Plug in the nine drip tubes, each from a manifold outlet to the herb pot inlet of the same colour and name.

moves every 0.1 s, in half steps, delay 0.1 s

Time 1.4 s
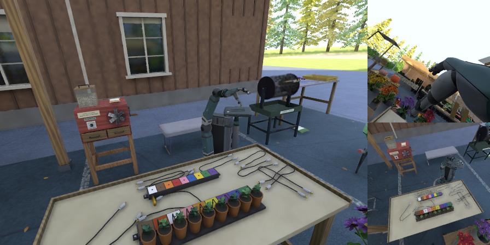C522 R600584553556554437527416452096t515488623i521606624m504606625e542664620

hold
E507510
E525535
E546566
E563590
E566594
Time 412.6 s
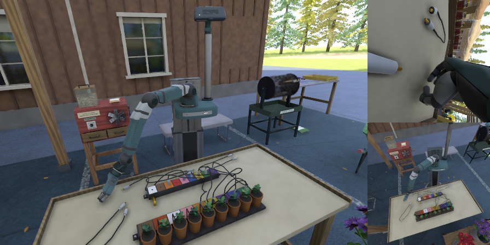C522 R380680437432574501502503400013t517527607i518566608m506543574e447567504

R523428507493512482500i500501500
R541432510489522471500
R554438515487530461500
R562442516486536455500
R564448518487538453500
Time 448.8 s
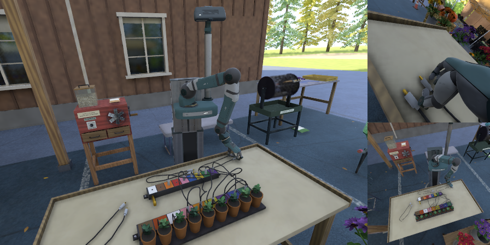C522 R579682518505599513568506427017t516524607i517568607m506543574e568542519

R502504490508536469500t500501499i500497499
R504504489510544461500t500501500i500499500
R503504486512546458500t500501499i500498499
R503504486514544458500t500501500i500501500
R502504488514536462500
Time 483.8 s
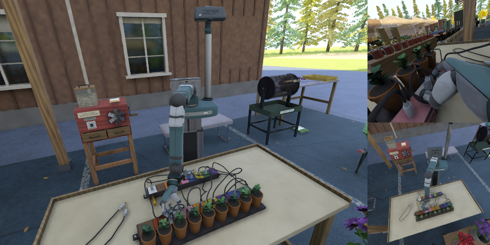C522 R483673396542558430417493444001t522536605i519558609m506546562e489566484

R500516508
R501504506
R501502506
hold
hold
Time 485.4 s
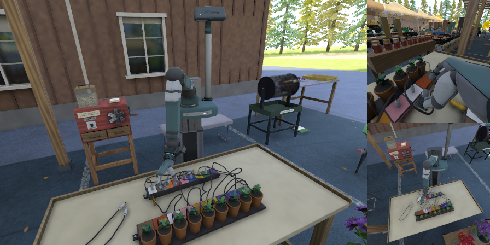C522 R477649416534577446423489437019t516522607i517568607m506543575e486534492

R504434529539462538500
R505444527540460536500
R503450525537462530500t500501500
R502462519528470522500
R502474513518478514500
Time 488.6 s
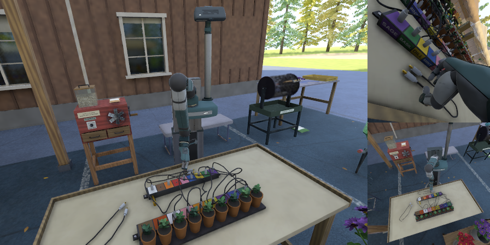C522 R491676487480598496509498400010t518529607i518565608m507543575e491541489

R494526501482510497500
R496530501486508497500
R498526502i501495500
R500520502t500501500i501495500
R500514500t500497500i501495500
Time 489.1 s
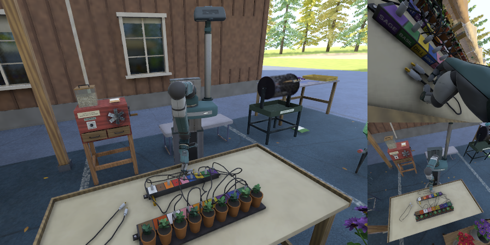C522 R490682487481598489504489401003t518534607i518560608m507543575e489552486

R500508500t500496500i500495500
Ri500495500
Ri500495500
Ri501495499
Ri501495499
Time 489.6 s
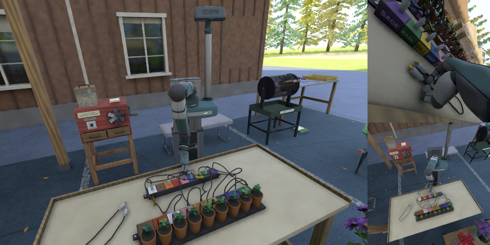C522 R490683487481598489504489401001t518532606i519553608m507543575e489554486

Rt500499501i500499500
Rt500502500i500499499m500500499
Rt501504499i501497498m500500497
Rt501505498i501495497
R507498503500498500500t501505499m500500497
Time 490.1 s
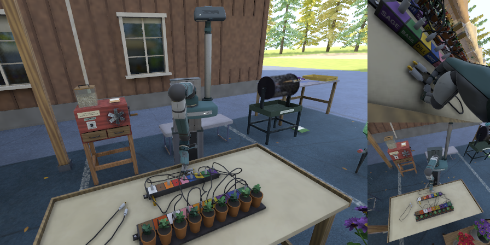C522 R490683487481598489504489401000t518534605i520550607m507543574e489554486

R518494510500496498500t500505498i500494496m500500497
R539490518501490496500i501493496m500500497
R558490526503486494500t500503499i501495497m500500497
R572494526504484491500t501502499i501496497m500500497
R581498524505484487500t500502499m500500497
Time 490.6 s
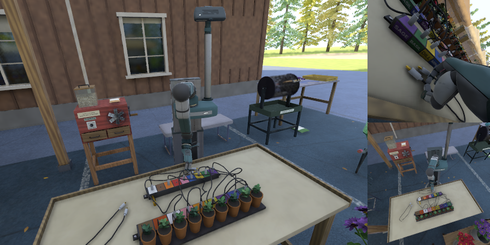C522 R498682491484598489510490401000t518535606i520550608m507543569e496554485

R586500519505486485500m500501498
R588500517508490481500t501503499i501495497
R588502517510492480500m500501499
R588502519510494480500t501504498i501494496m500501498
R588504521510494480500t500505498i500493496
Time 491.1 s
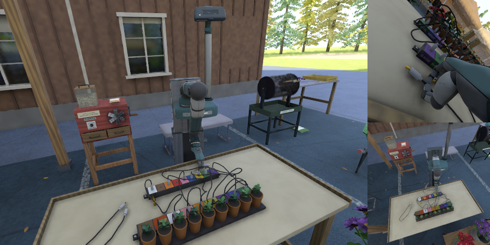C522 R520682496499600493520494402000t518535606i520550608m507544566e518553485

R588504519510494480500t500506497i500493495m500500498
R587504515508496479500
R586504509507500477500
R584506506507502477500i500493495
R580506505506502479500
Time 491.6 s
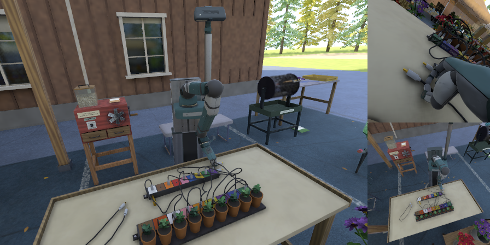C522 R542683500517598501522497402000t518535606i520550608m507545563e540552492

R562504504503502482500
R542502504502502488500
R522502502501500494500t501505498i501494496
Rt500503499i500495497
Rm500500501
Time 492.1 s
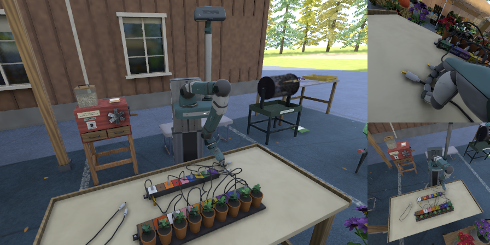C522 R557684501530595504520498402000t518535606i520550608m507545563e550553498

Rt500504499
Ri501494496
R502500500501504496500i501496497m500500501
R504500503500508490500t500499500i500504499m500499504
R506500503501512486500t500494501i498513499
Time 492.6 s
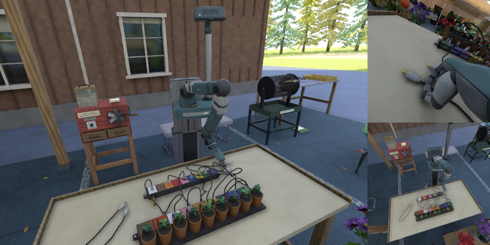C522 R557684501531595504520498402000t517535606i519550608m507545564e551554498

R509500504501512484500t500492501i498516500m499499508
R515500507501510484500t500492501
R518500510501508482500i499507500m500500505
R521502508501508482500t500496500
R523502509501506482500m500500502
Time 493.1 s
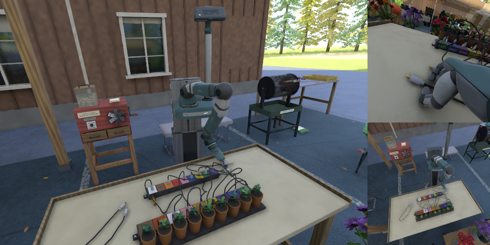C522 R561683503545589502510497401013t517527607i517566608m506543573e553558499

R522502510501506482500
R520502510501506482500
R515502507503506484500t500501500
hold
hold
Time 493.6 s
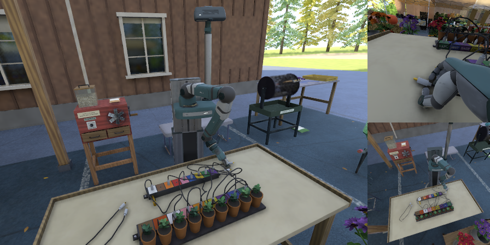C522 R567683505558582500504498400015t517525606i517567608m506543574e558564502

R500500500m500501500
hold
R504500501t499501500
R512502500500496500500
R516502501
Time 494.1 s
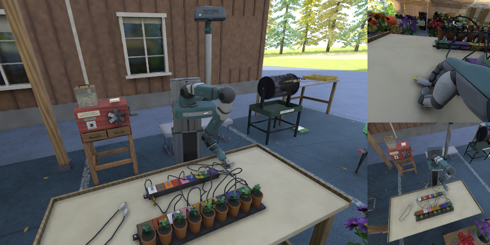C522 R567683505559581500503498400014t517527606i517568608m506544574e558564502

hold
hold
Rt500499501
hold
Rt501503501i501495500
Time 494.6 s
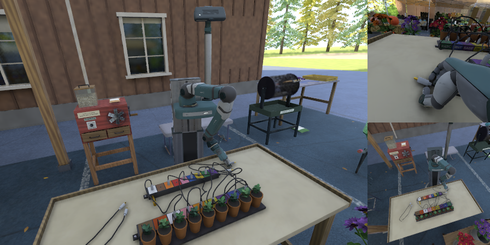C522 R569683505559581502505498400013t517527606i517568608m506544574e559564503

Rt500504500i501490500
Rt500504500i500495500
R500504498i501495500
Rt500502500i501497500
R500502500i500497500
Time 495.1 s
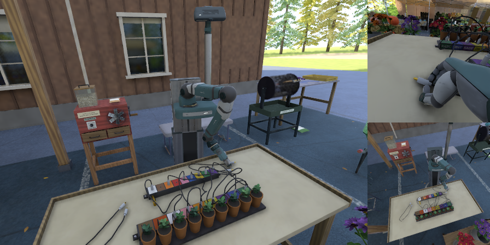C522 R569683505559581502505498400007t518531606i518561608m506544574e559564503

Rt499503500
Rt499504500i499500500
Rt499501499i500498499
Rt500503499i501496498m500500498
Rt500505498i501493497m500500497
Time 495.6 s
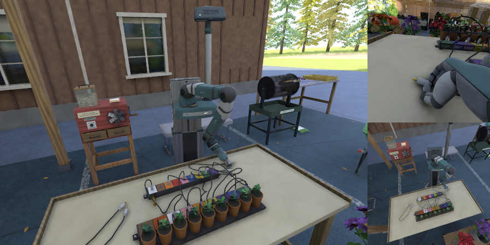C522 R569683505559581502505498400003t518533606i518559608m506544574e559564503

Rt500505498m500500497
Rt500505498m500500497
Rm500500497
R500502500t500505498i501495498m500500497
Rm500500497
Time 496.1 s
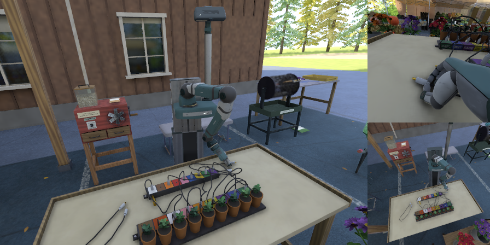C522 R569684505559581502505498400002t518534606i519557607m506544570e559564503

Rm500500497
R500504498m500500497
Rm500500497
Rt499504498i500496498m500500497
Rm500501498
Rt499503499i500497499
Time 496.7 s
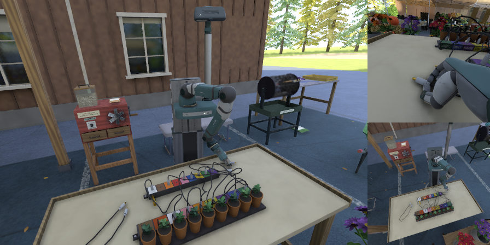C522 R569684505559581501505498400001t519534606i519556608m506544564e559564503

R500502500t500501500i500499500m500500501
R500500500t500499500i500501500
R500494500t500497500i500503500
R502488500t500494500i499506500
R506486501500498500500t500494501i499509500m500499504
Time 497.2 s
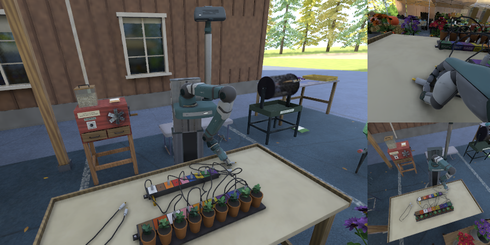C522 R569683505559581502505498400004t519532606i519558608m506544564e559563503

R512490500500496500500t499497500m500500506
R516496499500496500500t499499500m500500506
R516504501500496500500m500500506
R510510500
R504512501m500500503
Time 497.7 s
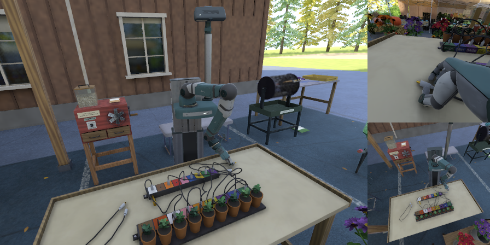C522 R573682505559581503508498400012t518528606i518566608m506544572e561561505

R500508500
hold
hold
R500502500t500505500i500495500m500500501
R500502502
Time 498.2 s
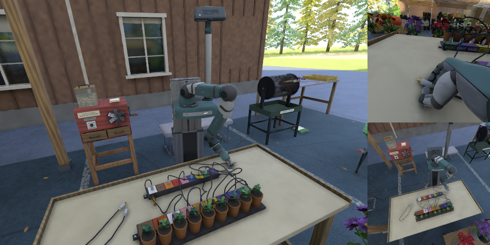C522 R573683505559581503508498400012t518528606i518566608m506544574e561562505

R500504502i501495500
Ri501495500
hold
Rt499501500i500497500
R502504500t500499500i500499499
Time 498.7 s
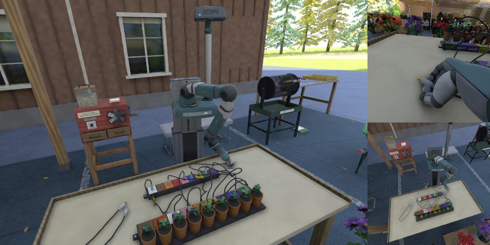C522 R573683506559581503508498400004t518533606i519559608m506544574e561563505

Rt500501499i500497498m500500498
R500504500t500503498i501495497m500500497
Ri501496498m500500497
Rt500505498i501495498m500500497
Ri501494498m500500497
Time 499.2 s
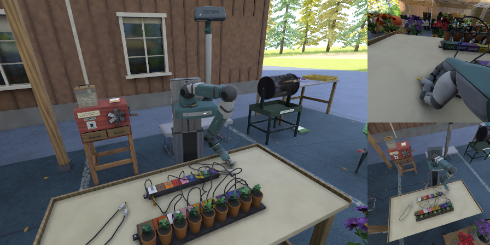C522 R573684506559581503508498400002t519534605i519558607m506544571e561563505

Rt500506498i501492497m500500497
Rt501513494i503487493m500500497
Rt502520488i504481487m500500497
Ri504481487m500500497
Rt502520488i504480487m500500497
